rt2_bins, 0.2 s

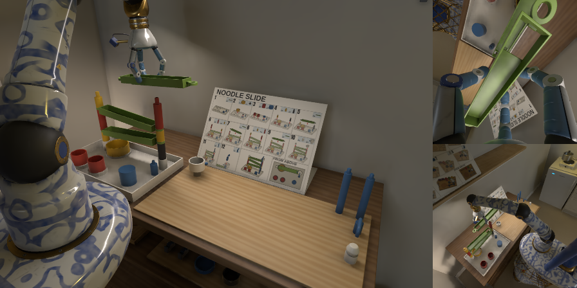R 555 188 338, -1 -9 -100, 100 0 -1, 56, tips 0 -40 147, 30 18 146, -30 17 146. Base. Camera -151 -484 554, 78 45 -44, 50 -87 0

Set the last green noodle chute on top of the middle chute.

0 125 166 129 126 129 128 181 128 128 128 128 128 128 128 128 128 128 128 128
